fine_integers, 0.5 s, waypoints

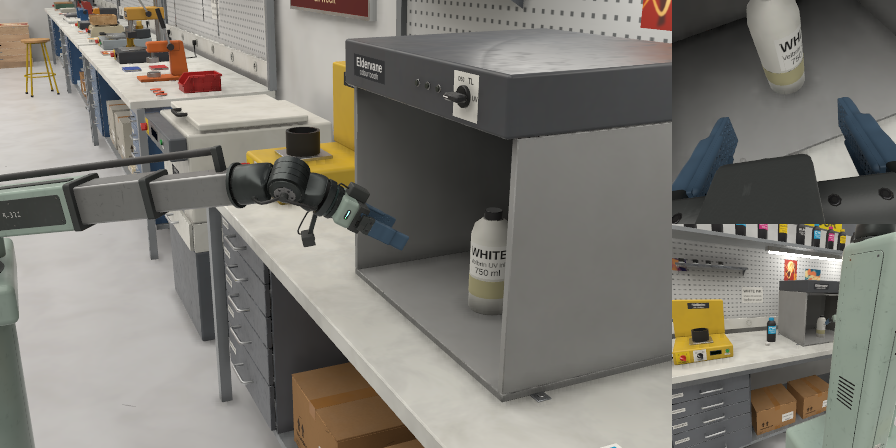R 819 -562 184, 84 -19 -50, -22 -97 0, 94. Camera 218 -1787 662, 35 88 -32, 93 -37 -1
81895,-56188,18407,26097,-2967,15070,9374

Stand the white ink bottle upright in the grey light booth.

81007,-56000,18609,26165,-2843,15100,9374
